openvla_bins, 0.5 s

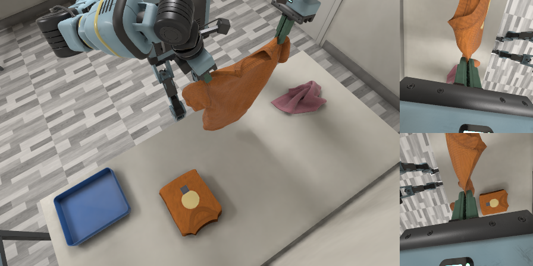R 17 -152 628, 32 31 90, 52 73 -44, 2. L 229 -273 669, -12 59 80, -51 -72 46, 3. Base. Camera 999, -7 -43 -90

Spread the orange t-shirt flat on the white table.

158 176 109 77 159 117 0 159 175 109 75 159 117 0 128 128 128
